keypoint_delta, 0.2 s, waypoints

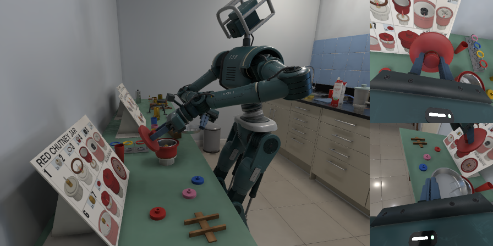R 81 288 968, -28 50 -82, -88 -47 2, 1. L -112 260 761, -82 57 -2, -3 0 100, 36. Base. Camera 463, 0 27 96, 100 0 0

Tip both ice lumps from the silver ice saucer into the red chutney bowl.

R483509466496498499504502499 L500500500500500486500500514 B500500500
